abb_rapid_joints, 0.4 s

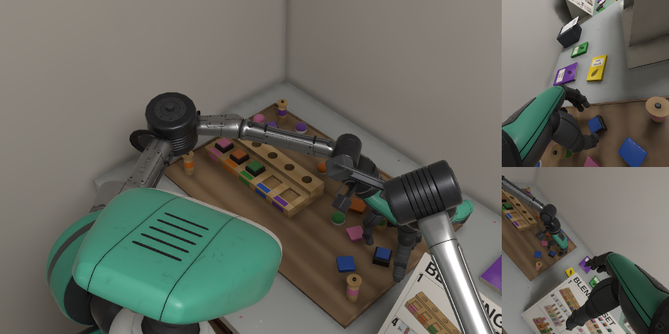R joints 144 49 -73 108 -74 96 -138, 418 -112 360, 0 -1 -100, 91 42 0, 96, tips 15 -12 123, 21 106 124, 4 106 125, -13 107 122, -28 104 102. L joints 121 42 -105 95 105 -48 -5, 591 71 61, -1 0 -100, -58 81 1, 51, tips 15 -14 124, 24 -80 126, 6 -80 125, -10 -40 66, -22 -39 60. Torso joints 142. Base. Camera -60 -443 1009, 40 61 -68, 83 -56 -2
T_ROB_R: MoveAbsJ [144.2,49.3,-73.1,108.2,-73.6,95.8,-138.0], vmax, fine, tool0;
T_ROB_R: g_MoveTo 96.0;
T_ROB_R: Set_thumb [14.9,-12.0,123.1];
T_ROB_R: Set_index [21.1,105.6,124.2];
T_ROB_R: Set_middle [3.9,106.3,125.3];
T_ROB_R: Set_ring [-12.5,106.7,121.6];
T_ROB_R: Set_little [-28.1,104.4,102.2];
T_ROB_L: MoveAbsJ [120.8,42.4,-105.3,94.8,104.8,-48.1,-5.5], vmax, fine, tool0;
T_ROB_L: g_MoveTo 50.7;
T_ROB_L: Set_thumb [15.5,-14.0,124.2];
T_ROB_L: Set_index [23.9,-79.6,125.5];
T_ROB_L: Set_middle [6.3,-79.8,125.3];
T_ROB_L: Set_ring [-10.0,-40.2,65.8];
T_ROB_L: Set_little [-21.6,-39.1,59.6];
Set_torso [142.2];
Set_base [0.0,0.0,0.0];

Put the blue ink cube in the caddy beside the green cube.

T_ROB_L: MoveAbsJ [118.7,43.3,-106.2,95.9,102.3,-45.7,-5.1], vmax, fine, tool0;
T_ROB_L: g_MoveTo 33.1;
T_ROB_L: Set_thumb [15.4,-25.0,124.2];
T_ROB_L: Set_index [23.8,-68.6,125.5];
T_ROB_L: Set_middle [6.3,-68.8,125.3];
T_ROB_L: Set_ring [-10.1,-40.2,66.0];
T_ROB_L: Set_little [-21.4,-39.0,60.1];
